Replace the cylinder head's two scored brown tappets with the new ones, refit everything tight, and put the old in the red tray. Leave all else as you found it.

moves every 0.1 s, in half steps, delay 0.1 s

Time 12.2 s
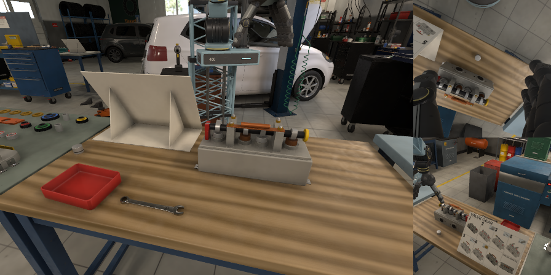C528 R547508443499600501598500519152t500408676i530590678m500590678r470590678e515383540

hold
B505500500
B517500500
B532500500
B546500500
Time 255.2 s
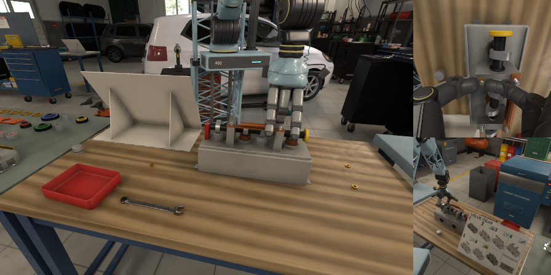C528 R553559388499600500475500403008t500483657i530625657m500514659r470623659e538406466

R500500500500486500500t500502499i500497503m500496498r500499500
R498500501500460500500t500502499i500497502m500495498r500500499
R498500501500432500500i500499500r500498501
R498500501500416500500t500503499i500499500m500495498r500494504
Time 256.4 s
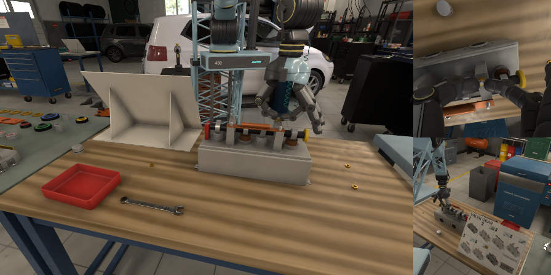C528 R553559388499600499592500460006t500484658i530609669m500513660r470605671e520407463

R497500500500420500500t500504498i500492504m500493497r500492504
R497498500500450500500i500493504
R500494500i500495503m500493497
R500490500500498500500t500503498i500495502m500494497r500498501
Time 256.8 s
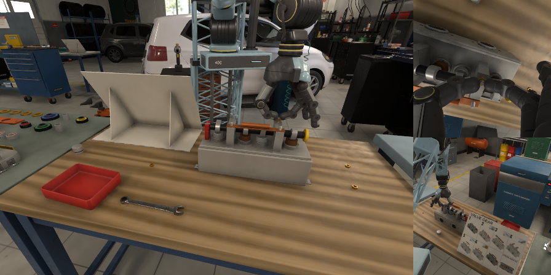C528 R553559388499600499600501505006t500484658i530600674m500513660r470597675e513409462

R500484500i500498501
R500480500t500502498m500495497r500501500
R500478500t500502499i500502499r500502499
R500476500i500502499r500504498
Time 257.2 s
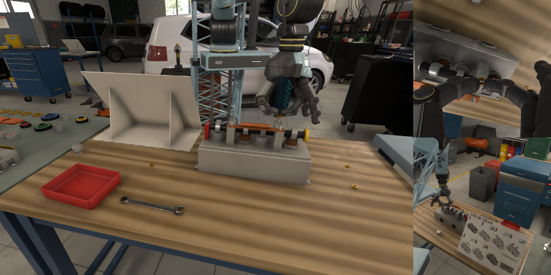C528 R553555388499600499600501505006t500484658i530597675m500513660r470596676e512408463

R500476500
R500484500t500503498r500501499
Rt500504498i500499500m500495498r500499500
hold
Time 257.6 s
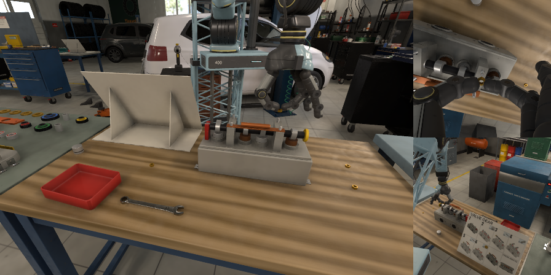C528 R552552388500600499600501505006t500484658i530599675m500513660r470599674e512406465

Ri500498500r500499501
R501498502
R503492503
R505488506499502498500t500503499i500502499r500501499
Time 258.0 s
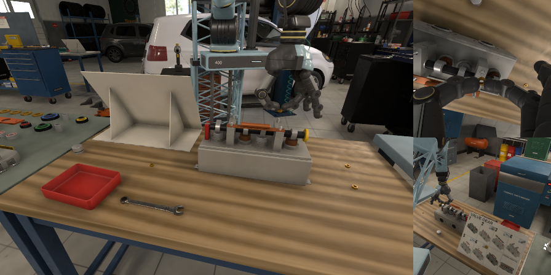C528 R553552388499600499600501505006t500484658i530596675m500513660r470598675e512406465

R512494516500502497500i500503499m500495498r500502499
R519510528502504496500i500504499m500496498r500503498
R529532543500506494500i500504498r500504498
R538550554499506493500t500502498i500504498m500497498r500505498
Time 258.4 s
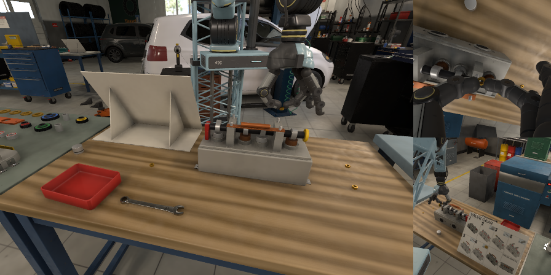C528 R555551391501600499600499503006t500484658i530600674m500513660r470599674e512404467

R542560561499506490500i500505497r500505497
R541562557499506490500i500506497m500497499r500505497
R534560552501506492500i500505497r500505497
R531556545499504493500i500502499m500496498r500502499
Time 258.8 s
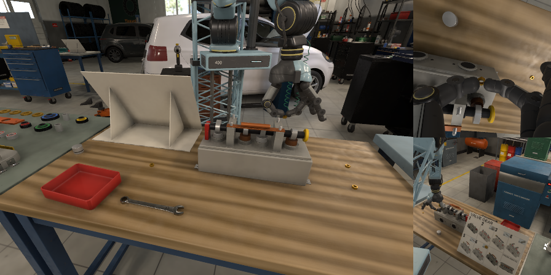C528 R564564404508600498600492498006t500484658i530606670m500513660r470606671e515405465

R524556537500504494500i500499500r500499500
R522558531500504494500t500503499i500498501r500498501
R518562527500504494500
R517564523
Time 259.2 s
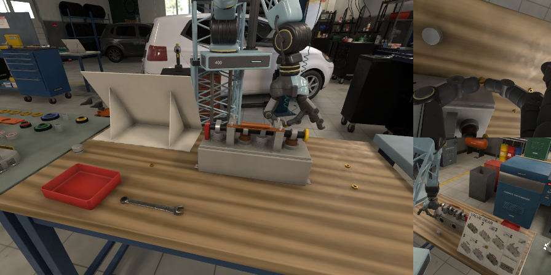C528 R569576411511599499599489495006t500484658i530606670m500513660r470606670e519409461

R513564518500502497500
R510564512i500501500
R504562507r500501499
R502554506499500498500t500502499i500502499r500502499
